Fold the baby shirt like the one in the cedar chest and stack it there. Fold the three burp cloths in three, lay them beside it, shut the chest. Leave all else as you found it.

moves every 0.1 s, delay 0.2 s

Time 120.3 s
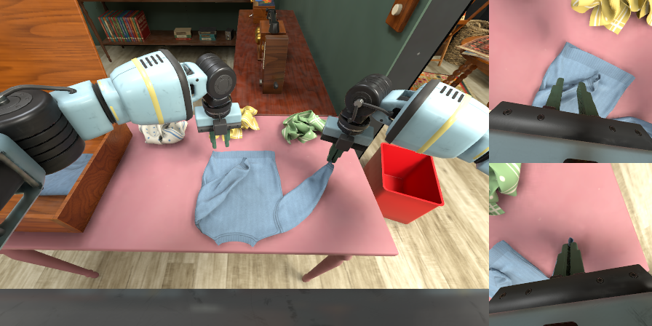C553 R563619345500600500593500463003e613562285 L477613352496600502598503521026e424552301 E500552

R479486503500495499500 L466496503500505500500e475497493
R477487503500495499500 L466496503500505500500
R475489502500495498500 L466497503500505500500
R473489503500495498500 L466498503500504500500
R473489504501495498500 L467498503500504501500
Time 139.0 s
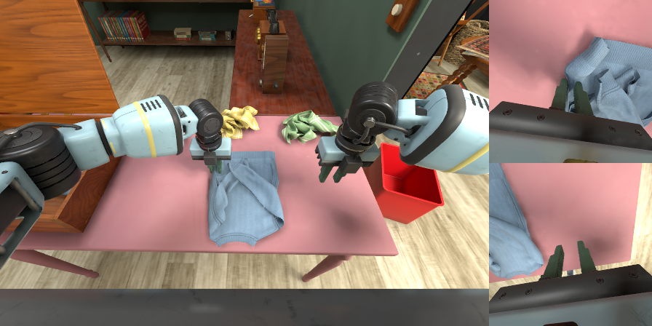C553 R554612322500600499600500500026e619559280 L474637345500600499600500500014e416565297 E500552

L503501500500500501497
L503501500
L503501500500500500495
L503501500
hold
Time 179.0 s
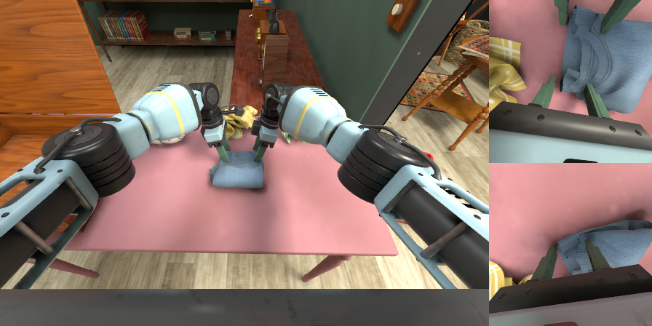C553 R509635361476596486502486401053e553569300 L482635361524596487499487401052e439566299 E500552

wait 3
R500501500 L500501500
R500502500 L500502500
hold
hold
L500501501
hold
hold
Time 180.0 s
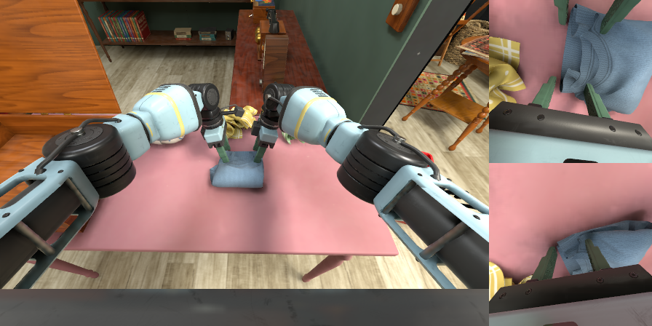C553 R509636361476596486502486401053e553569299 L482636361524596487499486401052e439566299 E500552

hold
R500502500 L500502500
R500503500 L500503500
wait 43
R500503500500500500494 L500503500500500500495
R500503499500500500489 L500503499500500500490
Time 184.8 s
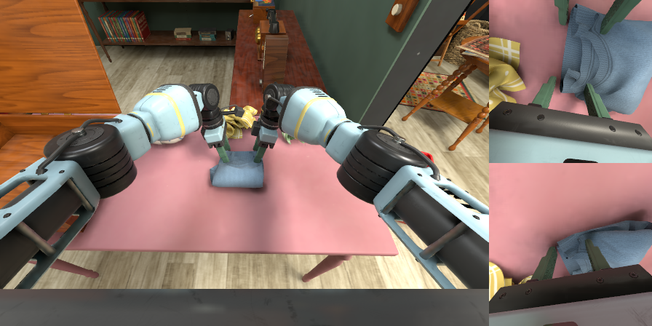C553 R509636361476596486502486401053e553569300 L482636361524596487498487401052e439566299 E500552

R500502498 L500503498
R500502498500500500493 L499502499500500500492
L500503499
R500502499500500500495 L500503499501500500496
R500503499 L500503499
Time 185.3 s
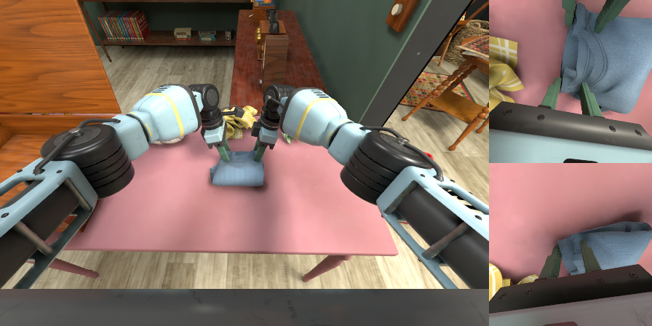C553 R509636360476596486502486401035e555569300 L482636360524596486498486401034e438566299 E500552

R500503499500500500495 L500503499500500500494
R500503498
R501503498500500500494 L500504499501500500494
hold
R500504499500500500495 L499504499500500500495e497498500
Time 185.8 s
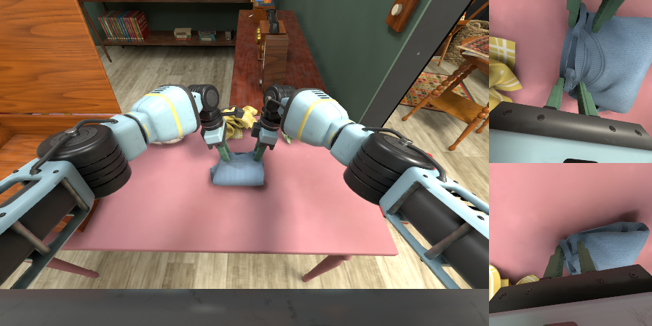C553 R509636360476596486502486401020e556570300 L482636359524596486498486401020e437566299 E500552

R500503499 L500504499
R501504499500500500495 L500504499500500500495
R500504498 L500504498
R500504498500500500496 L500504499501500500496
R501504498 L500504499
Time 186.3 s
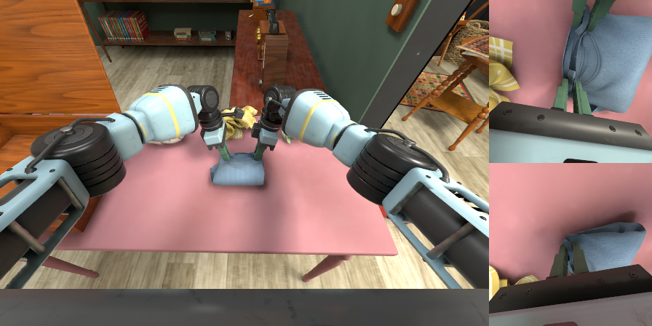C553 R509636359475596486502486401011e558570300 L482636359525596486498486401011e435566300 E500552

R501504498 L499504498
R500504498
R500504498 L500505498
hold
hold
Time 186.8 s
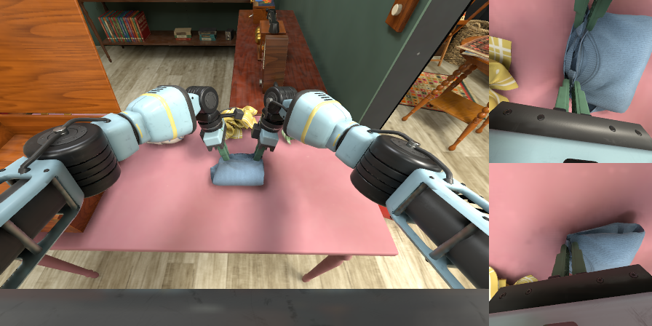C553 R509636358475596486502486401007e560571299 L482636358525596487498487401007e432566299 E500552

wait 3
R500500498 L500500498
R501495497501500500500 L500496497501500501500
R501491497502500500500 L500492498502499500500
R500489497502500500500 L499488498502499500500
R500488497502501500500 L499487498502500500500
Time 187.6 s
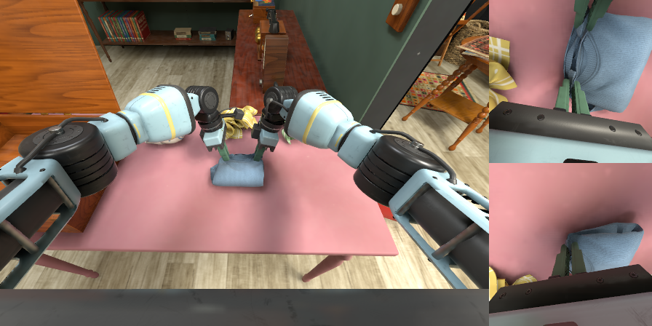C553 R510634357475596487502487401007e564571299 L482635357524596488498488401007e429565299 E500552

R500487497502501500500 L500488497502500500500
R501487498502500500500 L500488497502500500500
R500488497 L500488497502500500500
R501490497501500500500 L500489498
R500491498501500500500 L499491498501500500500
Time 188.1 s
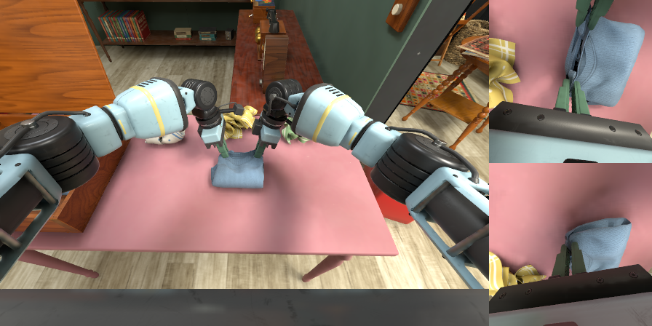C553 R510628356475597491502491400007e570569299 L482628355524597492499492400007e423561299 E500552

R500494499501500500500 L500494498
hold
hold
hold
hold
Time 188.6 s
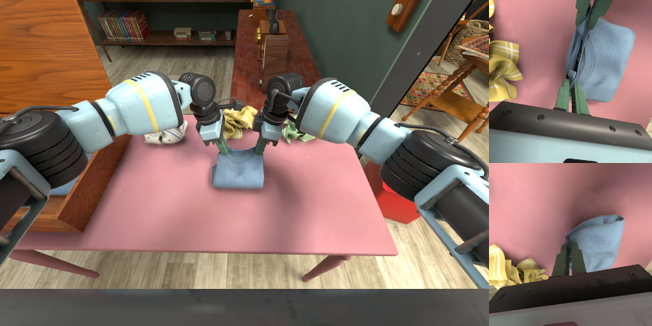C553 R510624355475597493502493400007e572569299 L482624355524597493499493400007e421560299 E500552

hold
R500494496501500500500 L500494496501500500500
R500487492 L500488492502500500500
R501483489502501500500 L499483490502499500500e484487498
R500483489502501500500 L499483489502499500500
R500482489502500500500 L500482489502500500500
R500482489502500500500 L500482489502500500500
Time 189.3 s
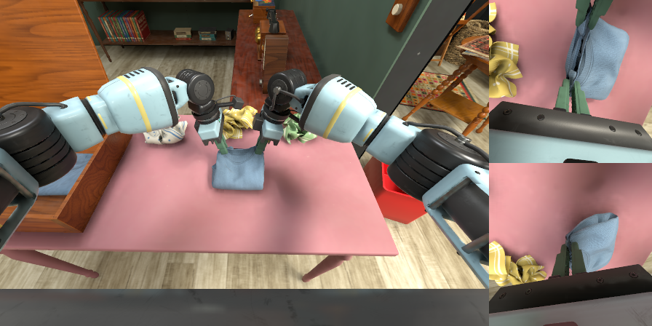C553 R510620352475597494501495400007e576568299 L482620352524597496499496400007e417557299 E500552

R500481488502500500500 L500480489
R500480487502500500500 L500479488502500500500
R500479487 L500479487
R500479487 L499479487501500500500
R500479487500500499500 L499479487
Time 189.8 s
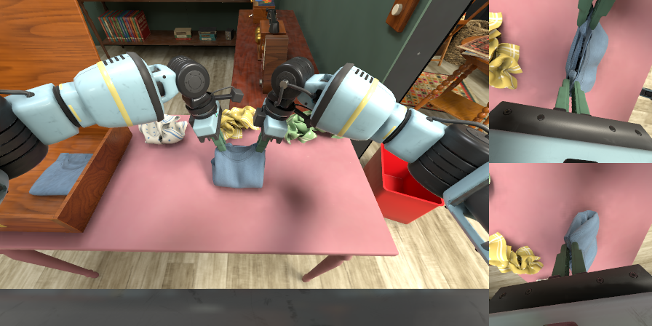C553 R510610346475597499501499400007e583564299 L482610346524597499500499400007e410551297 E500552

R501479486 L500479486e493487498
R501479486500500500500 L500479486e492486497
R500479487 L500479487
R500478488 L500478488
R500477490 L500477489
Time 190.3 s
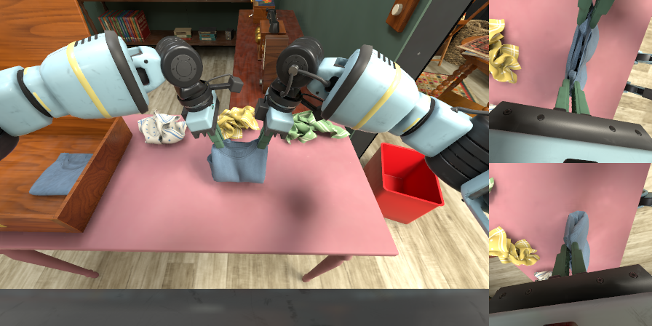C553 R510597338475597500501500400007e588559298 L482597338524597501500501400007e404544295 E500552

R500478491 L499478491
R500479492 L499478493
R500478494 L500478494
R500478494 L500479494
R500479495 L500479495e499487498
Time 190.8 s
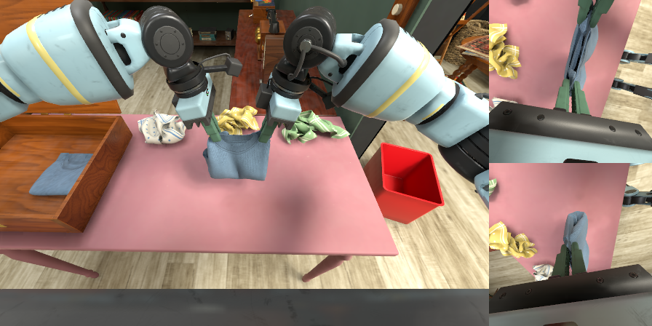C553 R510586333475597500500500400007e589555299 L482586333524597501500501400007e402540294 E500552

R500480496 L500479496e500485498
R500480497 L500481497
R500483498 L500483498
R500490499 L500489499
hold
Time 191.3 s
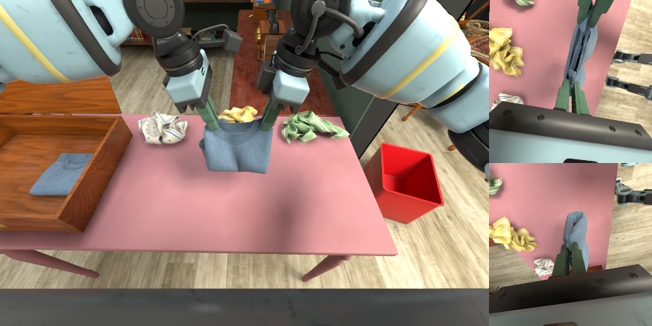C553 R510574331475597500500500400007e588548300 L482574331524597500500500400007e402533294 E500552

hold
hold
hold
B500501500
B500503500
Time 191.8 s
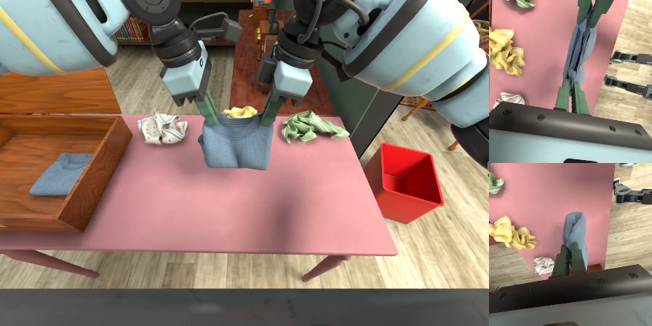C553 R510572331475597500500500400007e588548300 L482572331524597500500500400007e403532294 E500552

B500506500
B500509500
B501512500
B501514500
B501516500
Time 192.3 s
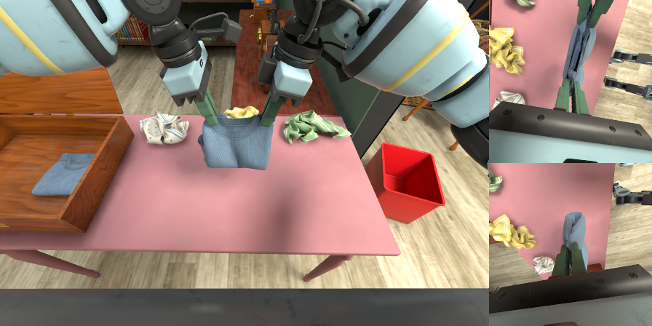C553 R510573331475597499500500400007e587548300 L482572331524597500500500400007e402532294 E500552

B501519499
B501521499
B501523500
B501526500
B501528500
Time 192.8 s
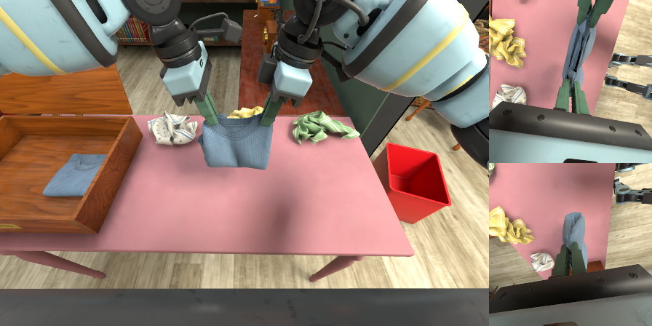C553 R510573331475597499500500400007e588548300 L482572331524597500500500400007e402532294 E500552

B501529500
B501531500
B501533499
B501534499
B501535499
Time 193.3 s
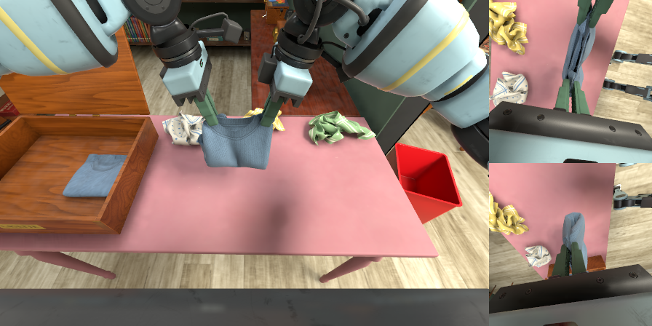C553 R510573331475597499500500400007e588548300 L482572331524597500500500400007e402532294 E500552

B502537500
B502538500
B502538499
B501539499
B501540500
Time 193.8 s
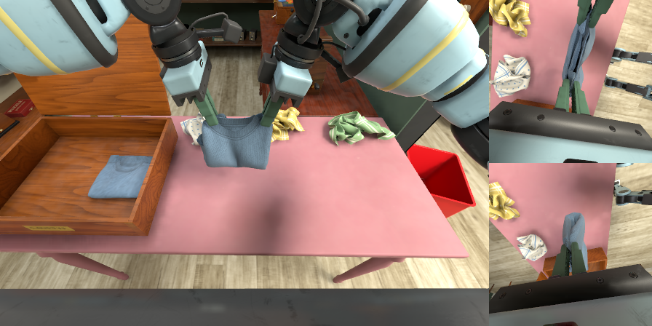C553 R510573331475597499500500400007e586548300 L482572331524597500500500400007e401532294 E500552

B502540500
B502540499
B502540499
B502540499
B501540500
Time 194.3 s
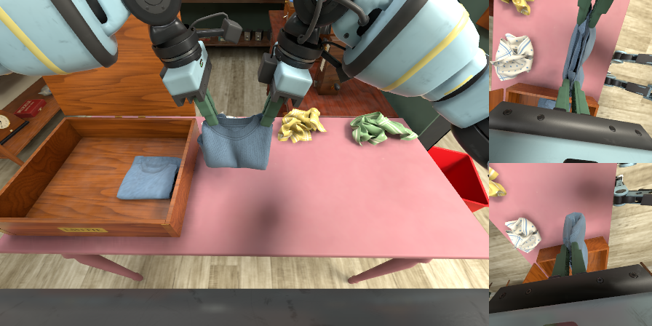C553 R510572331475597500500500400007e588548300 L482572331524597500500500400007e403532294 E500552

B501539500
B502538500
B502537499
B501536499
B501535499
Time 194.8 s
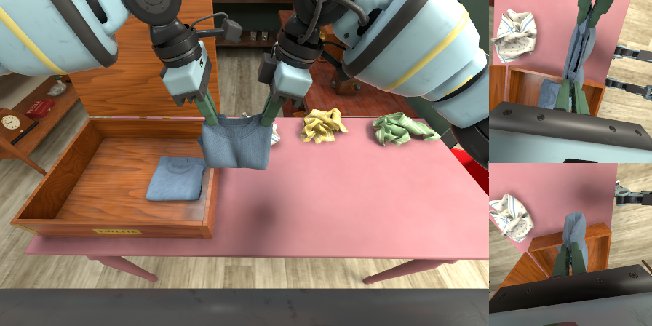C553 R510572331475597500500500400007e586548300 L482572331524597500500500400007e401532294 E500552

B501534500
B501533500
B502531500
B502529499
B501526499
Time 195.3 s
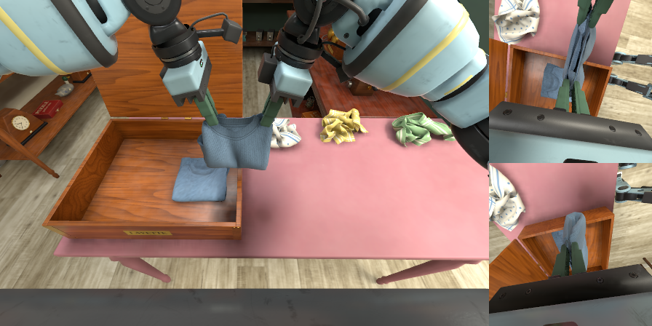C553 R510573331475597499500500400007e586548300 L482572331524597500500500400007e401532294 E500552

B501524500
B501523500
B501521500
B500518500
B500515500
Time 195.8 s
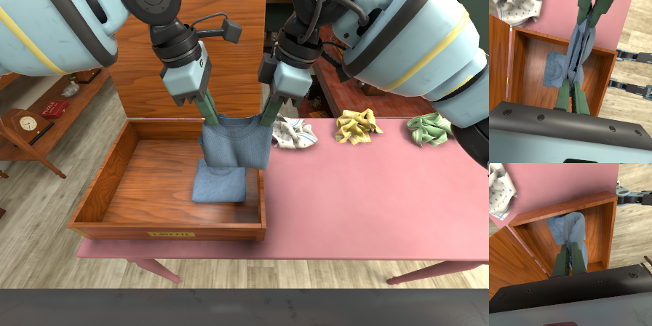C553 R510572331475597500500500400007e588548300 L482572331524597500500500400007e402532294 E500552

B501513500
B501511500
B500508500
B500505499
hold
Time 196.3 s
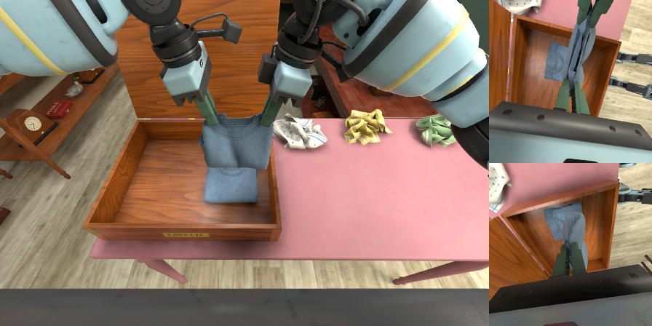C553 R510573331475597499500500400007e588548299 L482573331524597500500500400007e402532293 E500552

hold
hold
hold
hold
hold
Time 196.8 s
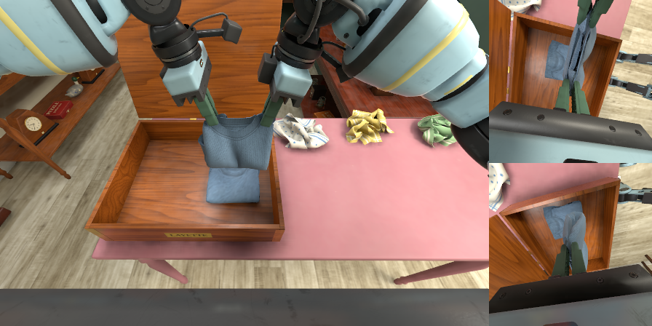C553 R510573331475597499500500400007e588548300 L482572331524597500500500400007e402532293 E500552

hold
hold
hold
hold
R498503493 L497503493
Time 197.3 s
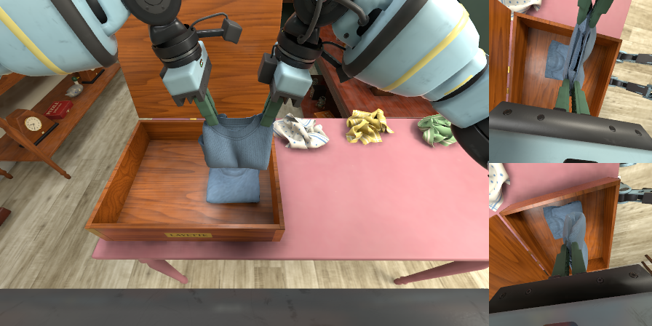C553 R510573331475597499500500400007e588548300 L482572331524597500500500400007e403532294 E500552

R495506486500500499500 L495506486500499499500
R494508484500499498500 L494507483
R494508484 L494508484500500499500
R496511485500500499500 L495509485500500499500
R497512486500500498500 L496511485500499499500
